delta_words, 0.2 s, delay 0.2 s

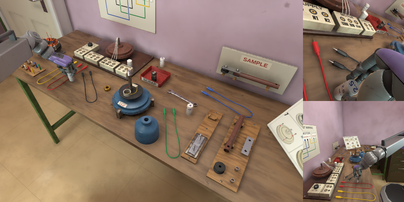R -437 649 873, 0 100 0, 100 0 7, 23, tips 15 27 122, 24 66 123, 6 65 123, -9 31 78, -18 32 70. Camera 696, -1 70 71, 100 1 0

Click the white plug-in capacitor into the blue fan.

R right 0 close 18t503523491i498487497m499487495r500499496l501499497
